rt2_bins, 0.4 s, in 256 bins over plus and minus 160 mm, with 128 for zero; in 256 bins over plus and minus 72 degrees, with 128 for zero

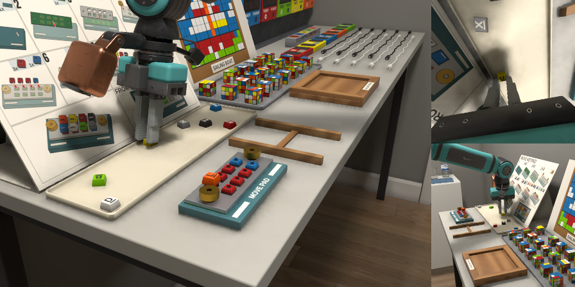R 618 528 26, -6 20 -98, -95 -31 0, 15. Camera 20 819 293, 74 -54 -40, -59 -81 -1

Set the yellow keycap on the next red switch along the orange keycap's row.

0 118 127 154 128 128 140 225
